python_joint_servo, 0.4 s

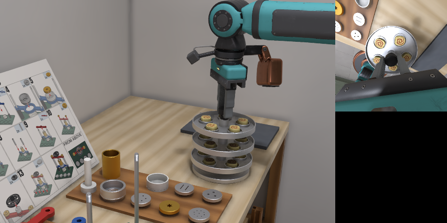R joints 31 -6 99 0 87 131, 519 -280 165, 0 0 -100, 30 -95 0, 32. Camera 623 743 536, 3 -94 -35, -100 -4 2
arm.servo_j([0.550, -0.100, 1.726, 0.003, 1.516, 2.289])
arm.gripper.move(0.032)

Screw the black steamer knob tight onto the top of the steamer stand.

arm.servo_j([0.550, -0.099, 1.726, 0.003, 1.516, 2.309])
arm.gripper.move(0.046)
